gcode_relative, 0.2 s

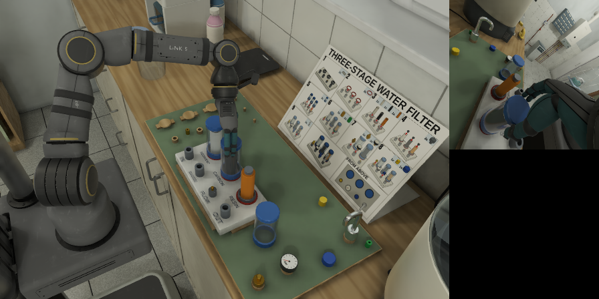R 443 1 167, 0 0 -100, -45 -89 -1, 64, tips 12 1 105, 18 77 105, 3 77 105. Base. Camera 133 -571 822, 32 61 -72, 89 -46 -1

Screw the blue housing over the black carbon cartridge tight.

G91 G1 X0.2 Y-0.7 Z-0.2 A0.1 B0.2 C22.1 S63.9
